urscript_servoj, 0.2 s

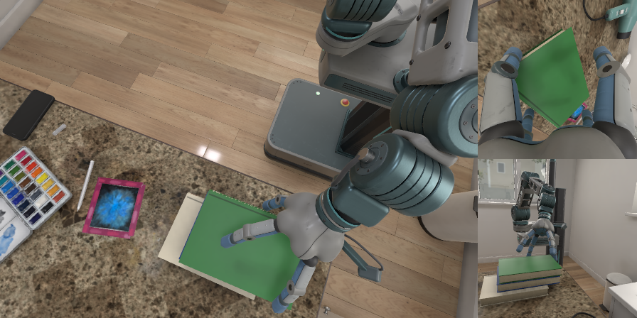R joints -53 -53 28 94 25 30 70, 143 662 127, 25 48 -84, 90 21 38, 160, tips 0 -92 158, 93 0 158, 0 93 158, -89 0 159. Torso joints 500. Camera 219 650 588, 11 -26 -96, -93 -37 0
servoj([-0.9228, -0.9238, 0.4894, 1.6461, 0.4377, 0.5215, 1.2175])
rq_move(0)
set_thumb([0.000, -0.092, 0.158])
set_index([0.093, 0.000, 0.158])
set_middle([0.000, 0.093, 0.158])
set_ring([-0.089, 0.000, 0.159])
set_torso([0.500])

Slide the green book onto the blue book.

set_thumb([0.000, -0.094, 0.157])
